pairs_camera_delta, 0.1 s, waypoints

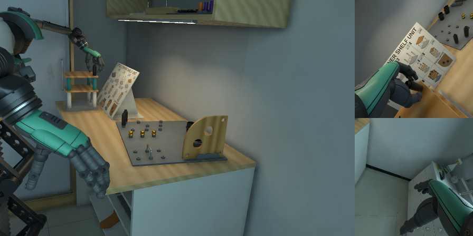R -189 113 500, -8 95 29, 99 5 12, 96, tips 15 -12 123, 21 106 124, 4 106 125, -13 107 122, -28 104 102. L -482 -279 1698, -7 94 33, -99 -3 -11, 33, tips 16 -23 124, 25 -70 125, 7 -73 125, -10 -41 59, -22 -40 54. Base. Camera 1303, 8 -95 -29

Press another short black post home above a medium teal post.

R: position x=+0 y=+1 z=+1 | L: position x=-1 y=+0 z=+0 grip=+3 thumb thumb_x=+0 thumb_y=+1 thumb_z=+0 index index_x=+0 index_y=-1 index_z=+0 middle middle_x=+0 middle_y=-1 middle_z=+0 ring ring_x=+0 ring_y=-1 ring_z=+1 little little_x=+0 little_y=+0 little_z=+2 | base forward=+0 left=+0 turn_left=+0.0
